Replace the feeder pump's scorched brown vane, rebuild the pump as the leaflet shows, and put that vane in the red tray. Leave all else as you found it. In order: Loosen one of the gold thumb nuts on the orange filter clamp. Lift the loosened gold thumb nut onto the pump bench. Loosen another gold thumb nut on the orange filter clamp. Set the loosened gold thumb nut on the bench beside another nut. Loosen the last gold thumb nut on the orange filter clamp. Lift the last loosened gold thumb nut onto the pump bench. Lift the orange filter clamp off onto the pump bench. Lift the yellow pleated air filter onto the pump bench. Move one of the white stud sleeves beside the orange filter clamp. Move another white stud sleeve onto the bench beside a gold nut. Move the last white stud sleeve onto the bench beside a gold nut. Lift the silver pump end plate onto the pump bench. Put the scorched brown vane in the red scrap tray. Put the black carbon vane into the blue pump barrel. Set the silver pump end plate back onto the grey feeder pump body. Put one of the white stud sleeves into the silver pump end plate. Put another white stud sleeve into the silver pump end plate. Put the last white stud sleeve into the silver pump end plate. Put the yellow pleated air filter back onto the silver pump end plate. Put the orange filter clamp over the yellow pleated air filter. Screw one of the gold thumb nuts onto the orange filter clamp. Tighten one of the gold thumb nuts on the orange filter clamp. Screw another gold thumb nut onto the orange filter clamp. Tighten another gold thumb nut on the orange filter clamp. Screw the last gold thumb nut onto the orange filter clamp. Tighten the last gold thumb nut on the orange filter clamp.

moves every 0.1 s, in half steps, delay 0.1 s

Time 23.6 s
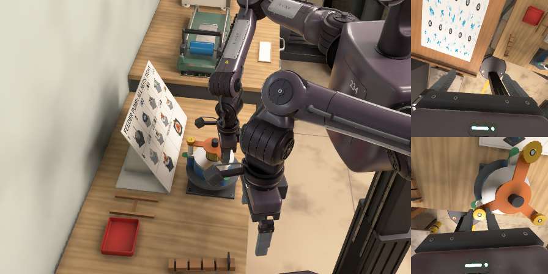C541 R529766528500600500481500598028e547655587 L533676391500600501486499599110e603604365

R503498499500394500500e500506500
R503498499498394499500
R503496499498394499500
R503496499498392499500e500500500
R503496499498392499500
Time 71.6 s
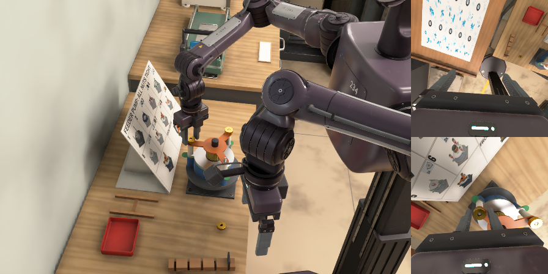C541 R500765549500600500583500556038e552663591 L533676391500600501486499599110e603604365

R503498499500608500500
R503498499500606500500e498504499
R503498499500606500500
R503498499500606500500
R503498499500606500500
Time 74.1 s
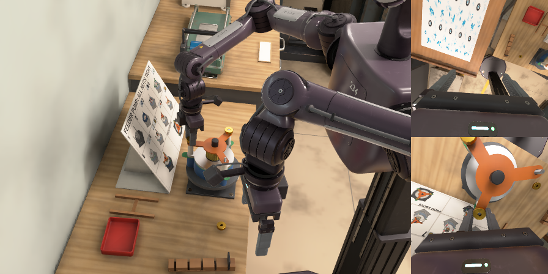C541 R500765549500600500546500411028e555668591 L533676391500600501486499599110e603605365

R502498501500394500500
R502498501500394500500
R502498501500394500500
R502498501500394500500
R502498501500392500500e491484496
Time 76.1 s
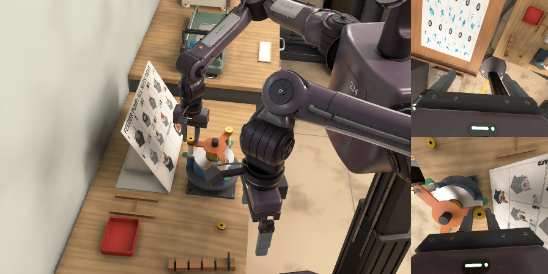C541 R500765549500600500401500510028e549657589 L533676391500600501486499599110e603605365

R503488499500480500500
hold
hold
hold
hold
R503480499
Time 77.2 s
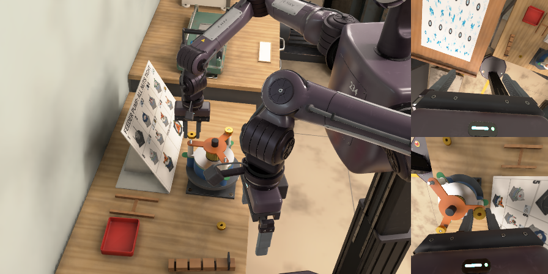C541 R501757545500600500400500503028e550654590 L533676391500600501486500599110e603605365

R522546416500576500500e454530450
R524556417500578500500
R524560420500578500500
R525564423500576500500
R523566426499574502500
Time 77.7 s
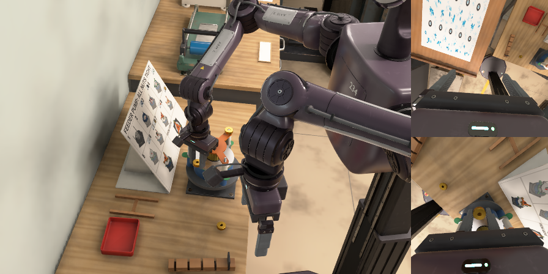C541 R507771523501600501426500567028e540663578 L533676391500600501486499599110e603605365

R523568426499574502500
R520568427499570502500
R519570431502566501500
R519572436502560501500
R517570442499550502500
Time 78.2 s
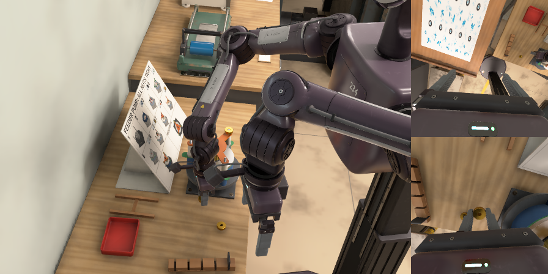C541 R512790503501600501485500599028e535681561 L533676391500600501486499599110e604605365

R514560461499532502500
R508546481499514502500
R503532495
R502522501
R502510501500500500500
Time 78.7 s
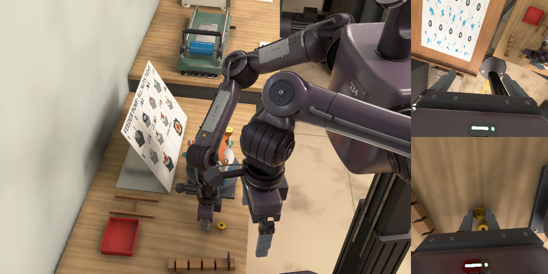C541 R515806493500600500511500599028e537692549 L533676391500600501486499599110e604605365

hold
hold
R502500501500500500515
hold
hold
hold
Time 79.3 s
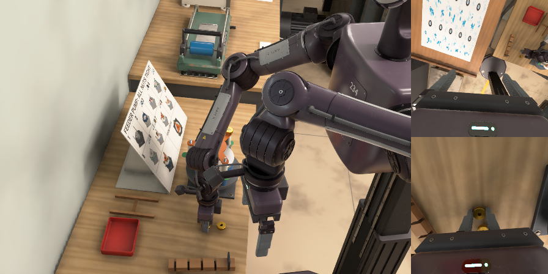C541 R515807493500600501511499599028e537693548 L533676391500600501486499599110e603605365

R501498503
hold
R501494503
R502480501
R503460502
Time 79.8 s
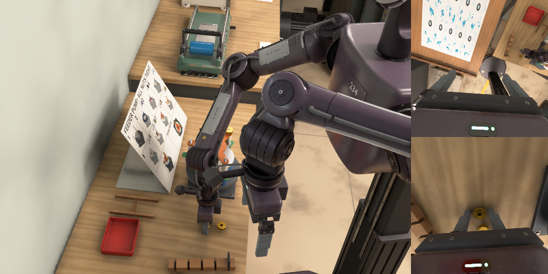C541 R515807493501600500511499599043e537693548 L533676391500600501486499599110e603605365

R504434505e486466524
R503416509500504500500e487458534
R505406518500512500500e492458541
R508402527500524500500
R511404538500542500500
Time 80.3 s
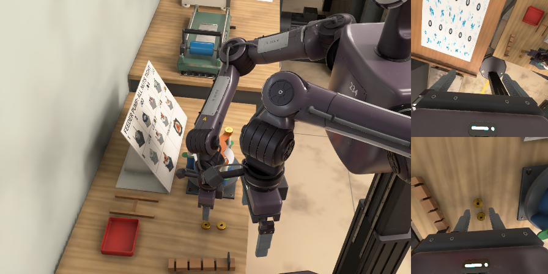C541 R515788495500600500516500599043e535684557 L533676391500600501486499599110e604605365

R514410548499558497500
R517422557499574497500e515452560
R517432564501588498500e515438558
R520444568501594498500e526452558
R520456568501596498500e531458554
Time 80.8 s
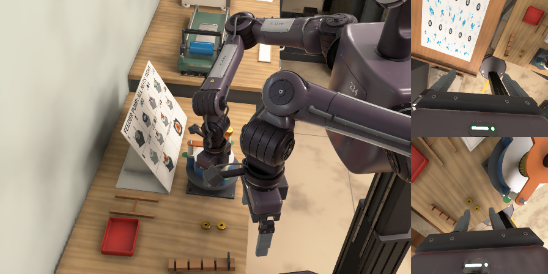C541 R519765508500600499569501572043e539671575 L533676391500600501486499599110e603605365

R520466568501596498500e536466550
R519474565500594500500e544480549
R519480565500594500500
R520484564501594498500
R518488563501596498500
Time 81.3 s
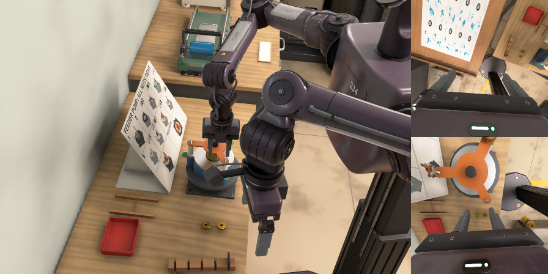C541 R523756527500600499599500489043e552663591 L533676391500600501486499599110e603605365

R517492564500596500500
R519498565500594500500
R519500565500594500500
R519504565500594500500
R519508565500594500500
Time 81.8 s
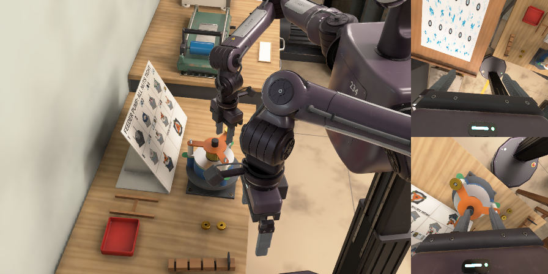C541 R528755545500600500551500414043e568660601 L533676391500600501486499599110e603605365

R519514565500590500500
R518520563500580500500
R514528548500554500500
R508534527500526500500
R505532511
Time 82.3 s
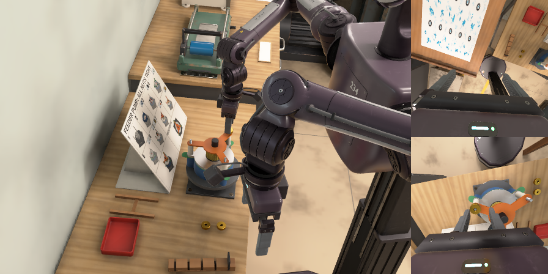C541 R533760562500600500477500403043e581656606 L533676391500600501486499599110e603605365

R503528502
R503516499
hold
hold
hold
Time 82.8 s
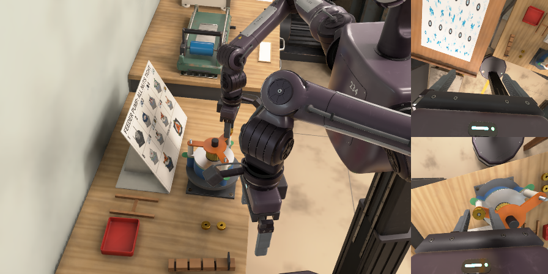C541 R533766563500600500474500404043e580657606 L533676391500600501486499599110e603604365

hold
R501498498
hold
R501498498
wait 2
R503498499500500500460
R503498499500500500460
R501498498500500500460
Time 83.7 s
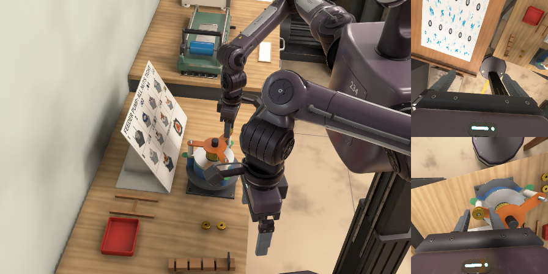C541 R533766563500600500474500403043e580657605 L533676391500600501486500599110e603605365

hold
R503498499500500500464
hold
R502498497500476500500
R502498497500432500500
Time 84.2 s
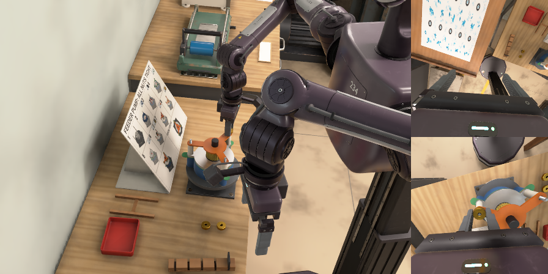C541 R533766563500600500474500404028e580657605 L533676391500600501486500599110e603605365

R502498497500402500500
R501498496500392500500
R501498496499392502500
R501498496499392502500
R501498496500392500500
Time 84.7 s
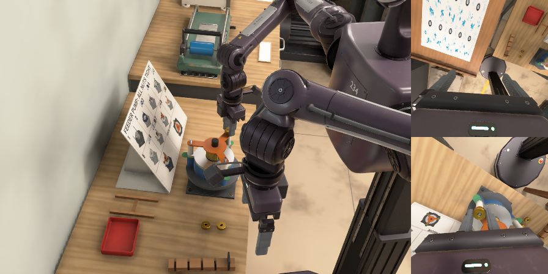C541 R533766563500600500556500417028e580657605 L533676391500600500486500599110e603604365

R501498496500392500500
R501498496500392500500
R501498496498392499500
R501498496498392499500
R501498496500392500500
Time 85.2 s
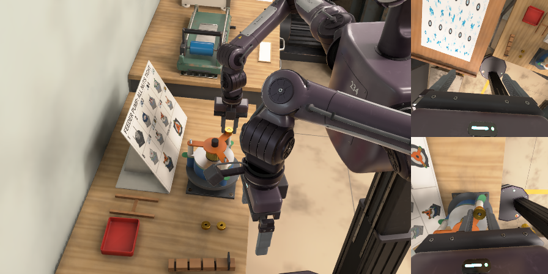C541 R533766563500600500600500505028e580658605 L533676391500600500486500599110e603604365

R501498496499392502500
R501498496500392500500
R502498497500392500500
R502498497498392499500
R502498497498392499500
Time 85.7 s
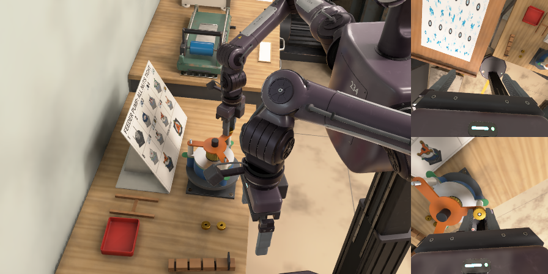C541 R533765563500600500547500588028e580658605 L533676391500600500486500599110e603604365

R502498497499392502500
R502498497499392502500
R502498497497394501500
R502498497498394499500
R502498497500394500500e493498500
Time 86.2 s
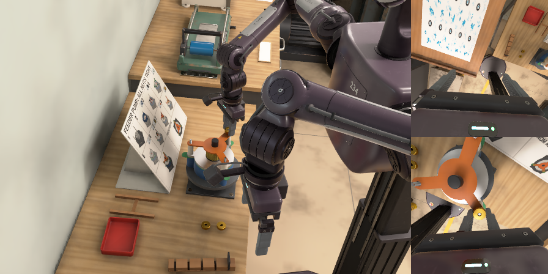C541 R533765563500600500448500585028e580658605 L533676391500600500486500599110e603604365

R502498497500392500500
R502498497498392499500
R502498497498418499500
R502498497500462500500
hold
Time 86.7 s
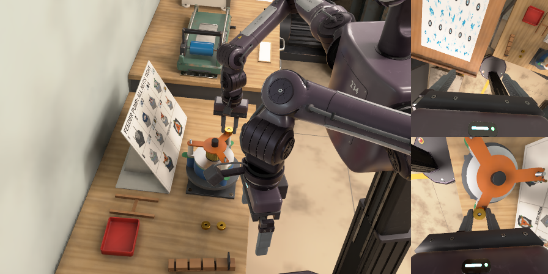C541 R533765563500600500400500507028e580657605 L533676391500600501486500599110e603604365

hold
R502498497500500500514
R502498497500500500510
hold
hold
hold
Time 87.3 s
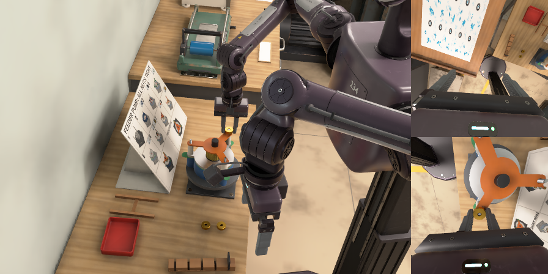C541 R533765563500600501400500502030e580657605 L533676391500600500486500599110e603604365

R501498498500502500500
R500498500500510500500
R502500501500546500500
R504500501500586500500
R503498499500604500500
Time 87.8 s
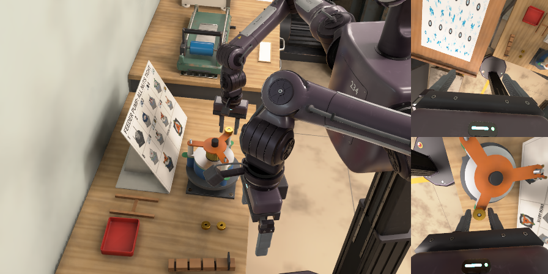C541 R533765563500600500404500527038e580657605 L533676391500600501486499599110e603604365

R503498499500608500500
R503500499500608500500
R503498499500606500500
R503498499500606500500
R503498499500606500500
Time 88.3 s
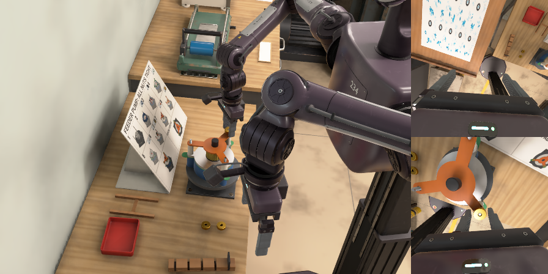C541 R533765563501600500473500596038e580658605 L533676391500600501486499599110e603604365

R503498499500608500500
R503500499500608500500
R503500499502608501500
R502498501503606499500
R503498499500606500500
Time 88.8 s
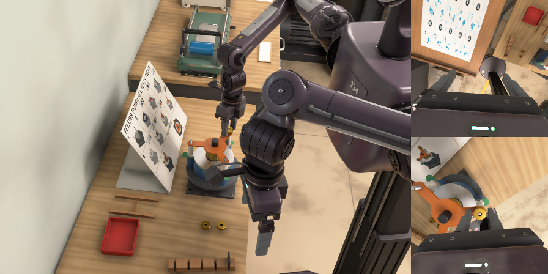C541 R533765563500600500569500572038e581658606 L533676391500600501486499599110e603604365

R501498498500606500500
R503498499500606500500
R503500499500608500500
R501498498500608500500
R500498500500606500500
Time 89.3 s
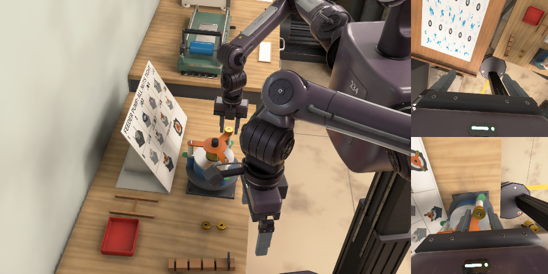C541 R533765563500600500597500477038e581658606 L533676391500600501486499599110e603604365

R503500499500606500500
R503500499500608500500
R503498499500608500500
R503498499500606500500
R503498499500606500500
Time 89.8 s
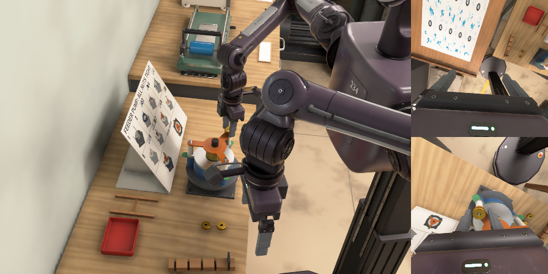C541 R533765563500600500531500405038e581658606 L533676391500600501486499599110e603604365

R501498498500600500500
R503498499500562500500
R503500499500520500500
hold
hold
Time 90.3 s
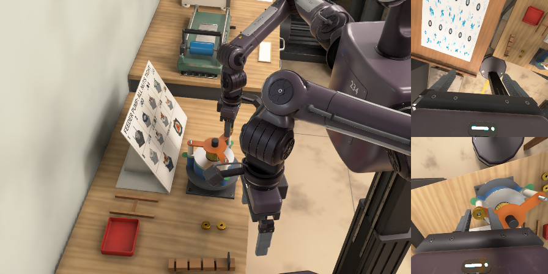C541 R533765563500600500473500404038e581658606 L533676391500600501486499599110e603604365

R503498499500500500462
hold
hold
hold
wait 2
R501498498500492500500
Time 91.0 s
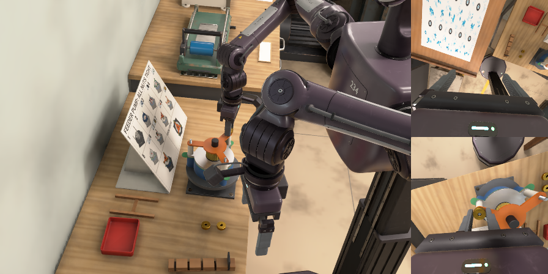C541 R533765563500600500473500404029e581658606 L533676391500600501486500599110e603604365

R501498498500454500500
R501498498500414500500
R501498498500396500500
R501498498500392500500
R501498498500392500500
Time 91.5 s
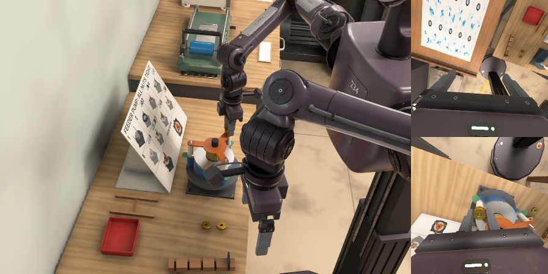C541 R533765563500600500538500407028e581658606 L533676391500600501486499599110e603604365

R501498498500394500500
R501498498498394499500
R501498498498392499500
R501498498500392500500
R501498498500394500500
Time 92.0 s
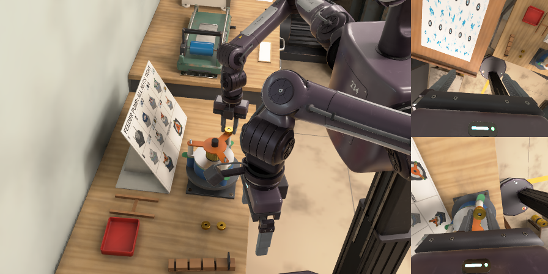C541 R533765564500600500599500485028e581658606 L533676391500600501486499599110e603604365

R501498498500394500500
R501498498500392500500
R501498498500394500500
R503498499500394500500
R503498499500392500500
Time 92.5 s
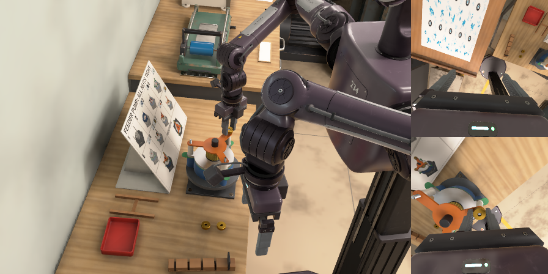C541 R533765564500600500564500577028e581658606 L533676391500600501486500599110e603604365

R503498499500392500500
R503498499500394500500
R503498499500394500500
R503498499500392500500
R503498499500392500500
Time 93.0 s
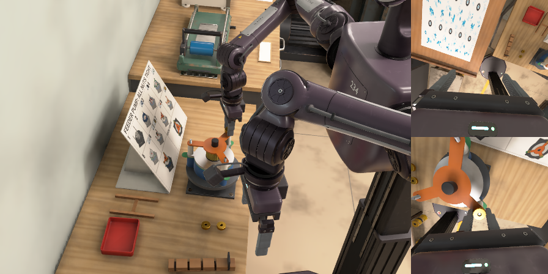C541 R533765563500600500467500594028e581658606 L533676391500600501486499599110e603604365

R503498499500392500500
R503498499500394500500
R503498499500394500500
R503498499500400500500
R503498499500438500500
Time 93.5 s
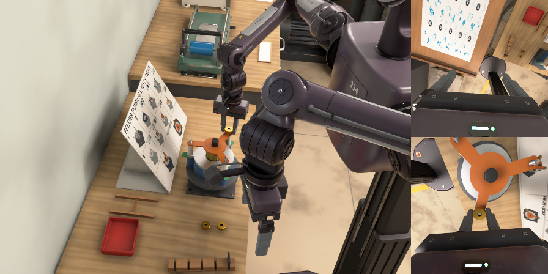C541 R533765563500600500402500520028e581658606 L533676391500600501486499599110e603604365

hold
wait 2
R503498499500500500514
R503498499500500500509
hold
hold
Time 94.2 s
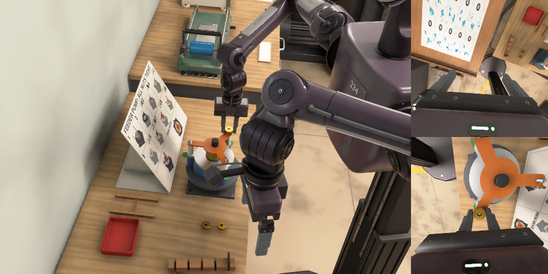C541 R533765563500600500400500503031e581658606 L533676391500600501486499599110e603604365

hold
hold
R501498498500524500500
R501498498500568500500
R503500499500598500500
R503500499500606500500
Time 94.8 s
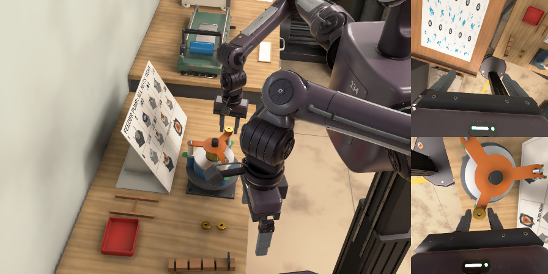C541 R533765563500600500404500527037e581658606 L533676391500600501486499599110e603604365

R503498499500606500500
R503498499500606500500
R503498499500608500500
R503498499500608500500
R503498499500606500500
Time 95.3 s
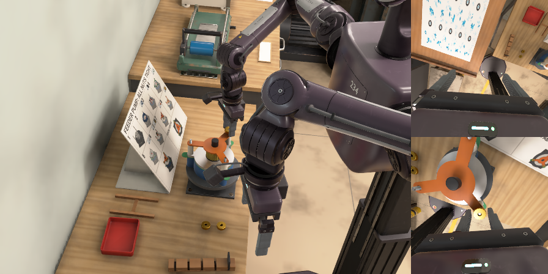C541 R533765563500600500473500596037e581658606 L533676391500600501486499599110e603604365

R501500498500606500500
R501500498500608500500
R503498499501608498500
R503498499501606498500
R503498499500606500500
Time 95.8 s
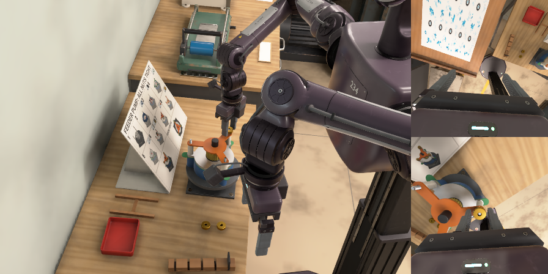C541 R533765563500600500569500572037e581658606 L533676391500600501486499599110e603604365

R503498499502606501500
R503498499500608500500
R501500498500608500500
R502500501500606500500
R503498499500606500500
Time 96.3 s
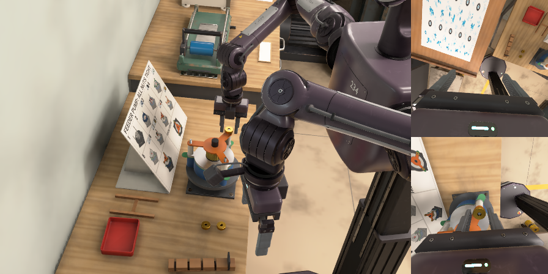C541 R533765563500600500597500478037e582658606 L533676391500600501486499599110e603604365

R503498499500608500500
R503498499500608500500
R503498499500608500500
R501498498500606500500
R501500498500606500500
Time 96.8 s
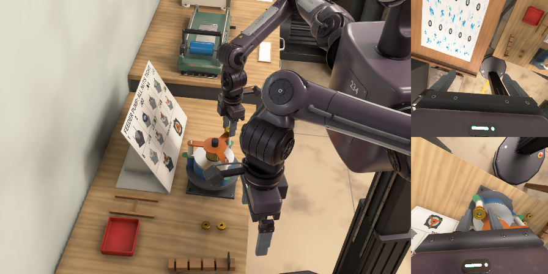C541 R533765563499600500530500405037e582658606 L533676391500600501486499599110e603604365

R502500501500582500500
R503498499500538500500
R503498499
hold
R503498499500500500500
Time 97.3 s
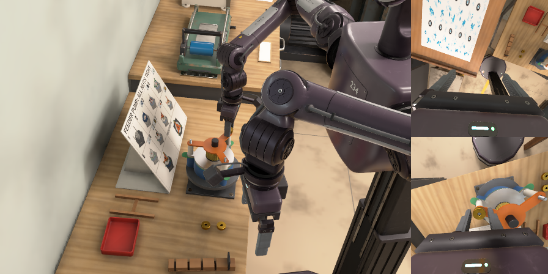C541 R533765563499600500473500404037e582659606 L533676391500600501486499599110e603604365

hold
hold
R503500499500500500462
hold
R503498499
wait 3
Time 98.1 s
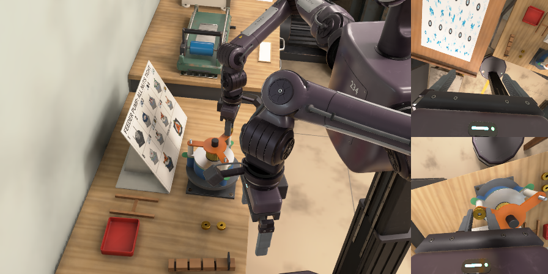C541 R533765563500600500473500404029e582659606 L533676391500600501486499599110e603604365

R501498498500474500500
R501498498500430500500
R501498498500402500500
R501498498500394500500
R501498498500394500500
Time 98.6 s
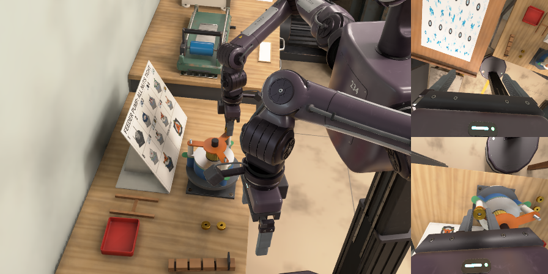C541 R533765563500600500518500402029e582659606 L533676391500600501486499599110e603604365

R501498498500394500500
R501498498500392500500
R501498498500392500500
R501498498500394500500
R501498498500394500500
